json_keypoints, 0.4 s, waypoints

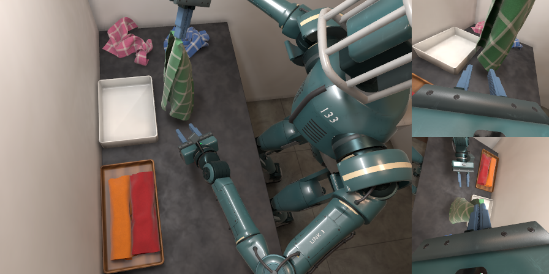R 450 -197 440, 29 48 -83, 79 37 49, 2. L 453 -69 138, 30 -86 -41, -95 -33 -2, 36. Camera 511 372 1063, -12 -40 -91, -99 15 6
{"right": {"points": [414.8, -255.5, 539.4, 441.1, -201.5, 434.9, 458.4, -193.4, 445.8]}, "left": {"points": [416.5, 33.6, 187.6, 426.8, -78.5, 137.6, 479.3, -60.4, 138.5]}}

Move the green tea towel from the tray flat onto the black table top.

{"right": {"points": [415.2, -255.7, 539.3, 442.2, -201.3, 435.3, 457.9, -193.9, 445.2]}, "left": {"points": [454.7, -24.6, 164.1, 470.6, -138.1, 120.7, 517.5, -120.7, 121.3]}}
